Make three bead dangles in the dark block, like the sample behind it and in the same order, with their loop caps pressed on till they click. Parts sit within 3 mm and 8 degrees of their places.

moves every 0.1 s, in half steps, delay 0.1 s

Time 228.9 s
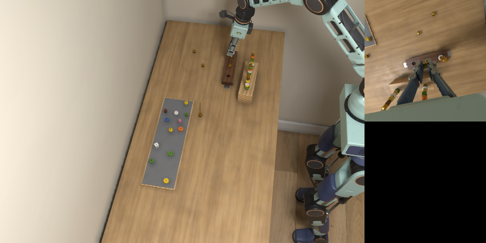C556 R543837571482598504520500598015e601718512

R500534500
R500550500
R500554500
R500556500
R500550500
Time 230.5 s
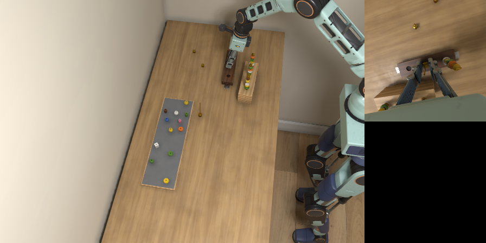C556 R543856571482598504520500598022e596727518

hold
R500478500
R500452498
R497426497
R496414493
R488418482500500498500
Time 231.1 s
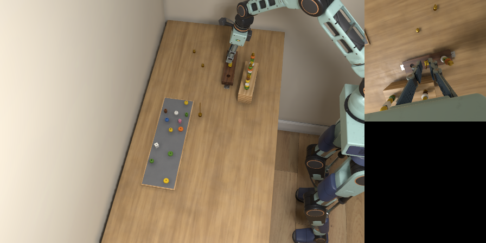C556 R542844570482598504520500598022e598723515

R475438467500502498500
R456470447499502496500
R444498431499504496500
R438518422499504496500
R437526419e459520457
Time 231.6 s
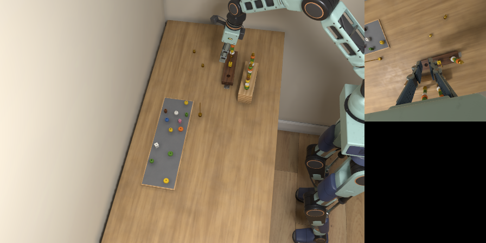C556 R532834557485599504522500598022e598717505

R437528421498502499500e459524457
R437528421498504499500e459528458
R440528422499504496500e464530461
R439528418e463534459
R437528419500504498500
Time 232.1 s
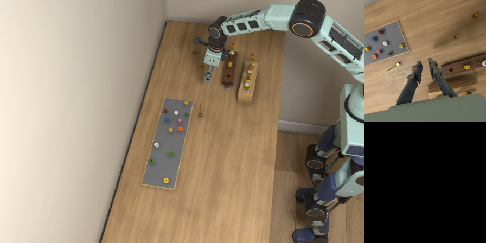C556 R515842536488599503525500597022e587724493

R438526422500504498500
R439528420498502499500
R440528422498502499500
R447524433500504498500
R455522441
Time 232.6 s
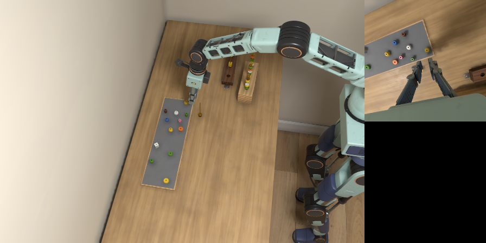C556 R499849515491600503528500596022e577736483

R469516458498502500500
R479510472
R489504490
R497500497500500500500
hold
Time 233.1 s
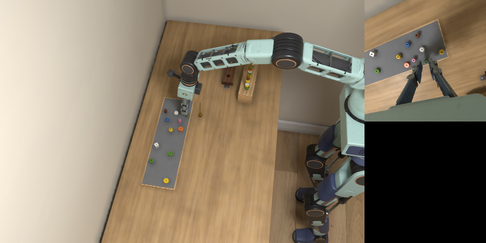C556 R492852506491600503529500596022e573744479

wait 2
R500500500
R500512500
R500534500
R500546500
R500542500
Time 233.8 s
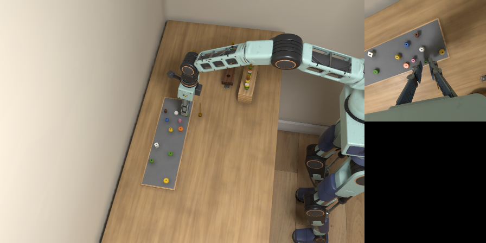C556 R493855506491600503529500596022e572745479

R500526500
R500512500
R500502500
hold
hold
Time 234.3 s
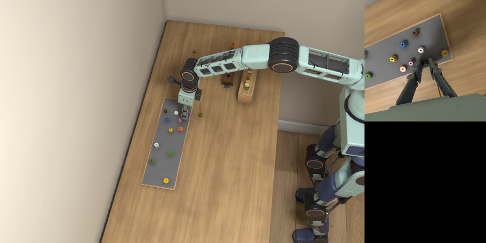C556 R493861506491600503529500596022e571749479

R500500500500500500489
hold
hold
hold
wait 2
R503476503
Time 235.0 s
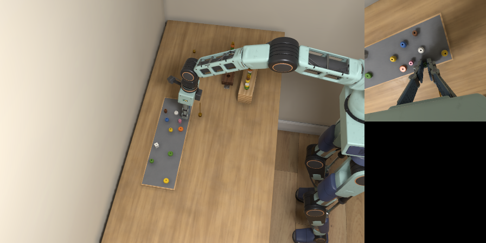C556 R493861506491600503529500596013e571749479

R507450513500502500500
R524432531500506500500
R540432554500510500500
R552444572500512500500
R561460582500514498500
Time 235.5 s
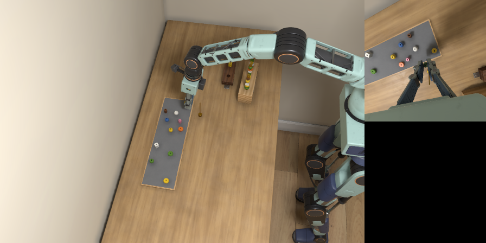C556 R497849513491600503533500594013e576738481

R564472585500516498500e527462526
R566476587500518500500
R566476587500518500500
R567476589500516498500
R567478589500516498500
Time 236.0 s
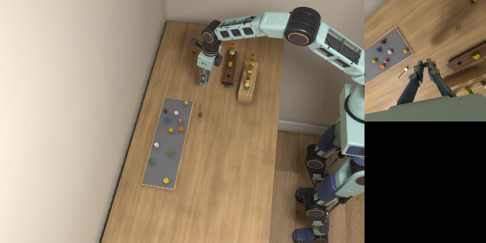C556 R515840536491600504547501588013e584727489

R567476591501518498500
R567478589502518500500
R564478587500516500500
R561486580500514498500
R552492570500514498500
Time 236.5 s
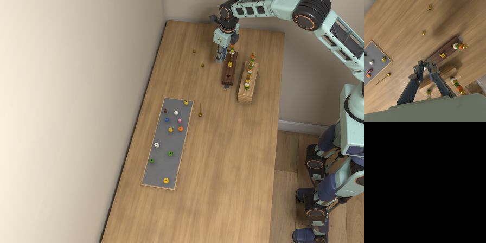C556 R533834560492600505560500580013e591722500

R537498551502510500500
R525500533502506500500
R512500516
hold
hold
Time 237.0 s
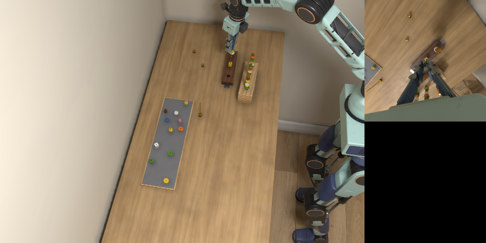C556 R542833572493600506566500575013e594722506

hold
hold
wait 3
R500502498
R501506496
R503508495
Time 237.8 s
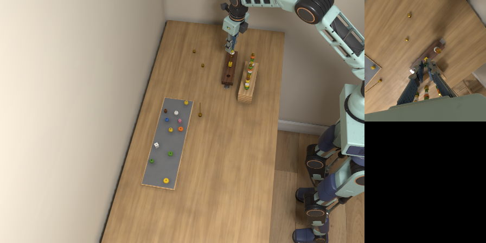C556 R542833572493600506566500575013e594722506

R503506497
R503506497
R501508498
R502508500
R500508502
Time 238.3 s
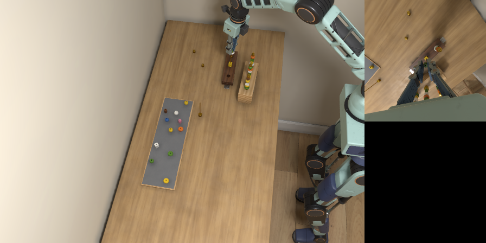C556 R543835571493600506566500575013e594722505

R500508500
R500510500
R500508500
R500504500
Re495502495
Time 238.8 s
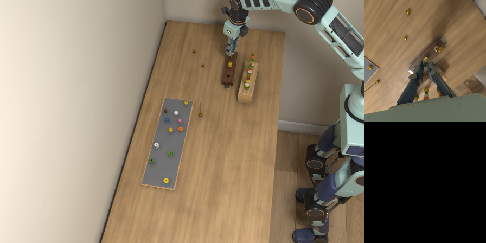C556 R543837571493600506566500575013e593723506

hold
hold
hold
R500520500
R500542500
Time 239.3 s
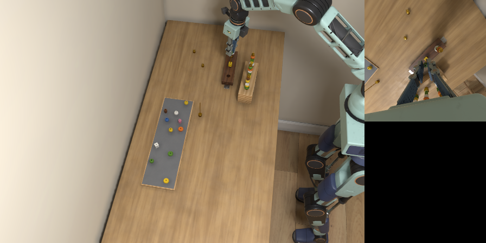C556 R543837571493600506566500575013e592723505

R500556500
R500556502
R500546500
R500532500
R500514500
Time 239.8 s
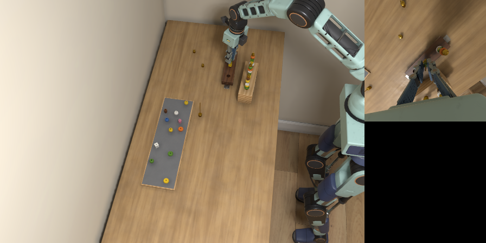C556 R543850571494600506566500575013e589729509

hold
hold
hold
R500500500500502500508
hold
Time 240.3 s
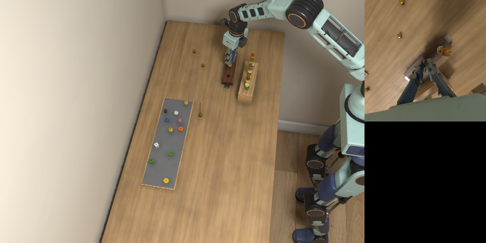C556 R543852571493600506566500575013e589730509

hold
hold
hold
hold
R500478500
R500452500
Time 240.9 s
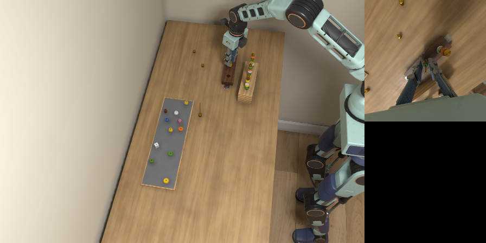C556 R543852571494600506567500574021e588730509

R495426495500498500500
R489416488500496502500
R473432472500492502500
R459458457502490501500
R438488441503486503500
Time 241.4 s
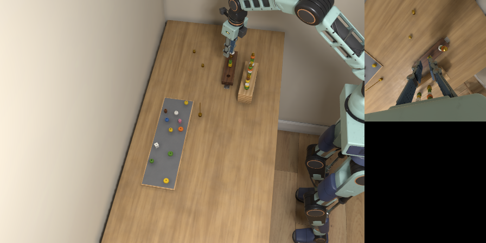C556 R539834566492599506564500577021e593721504

R432510432503484503500
R429522429503482503500
R426526425503482505506e473518465
R426526425503482505500e473522465
R428528425501482506500e474524469
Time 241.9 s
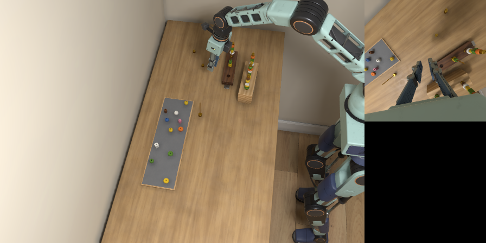C556 R520837548487599508551500586024e588723495

R429526429501482506500
R429526427502482508500
R427526427502482508500
R429526427501482506500
R429526427501482506500
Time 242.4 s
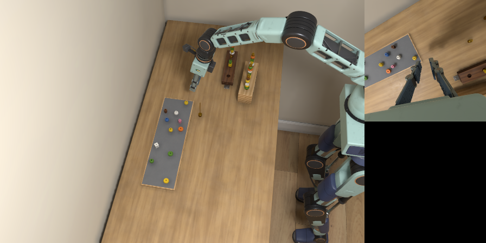C556 R501845528481598507536500593027e581730487

R432526430502484508500
R437522435502484508500
R446518445501486506500
R462514462501492504500
R476510477500494502500
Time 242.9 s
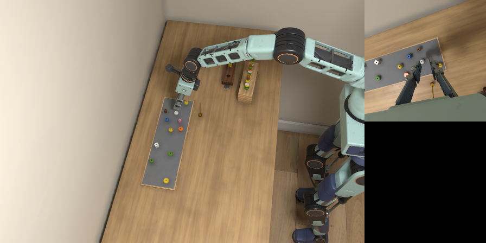C556 R484851511476597506522500598027e574741481

R487504489
R497500497499500502500
hold
R500498500
hold
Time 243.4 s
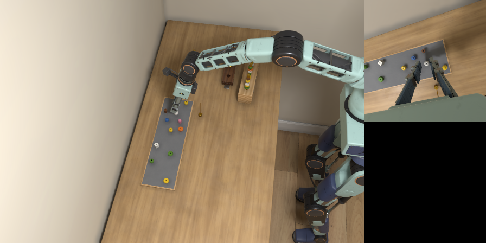C556 R482852509474596505521500598027e573743480

hold
R500514500
R500528500
R500536500
R500536502
R500530502
